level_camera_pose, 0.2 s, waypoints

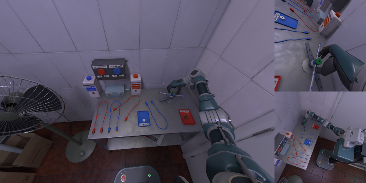R 298 578 517, 1 100 0, -93 1 38, 38, tips 15 20 125, 24 73 126, 6 73 126, -10 40 66, -22 39 59. Base. Camera 680, 0 74 67, 100 0 0
R575645379501600500407501538038t500500500i500500500m500500500r500500500l500500500 B500500500

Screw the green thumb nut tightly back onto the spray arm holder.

R574644380500600500402500520038m500501500r500500499
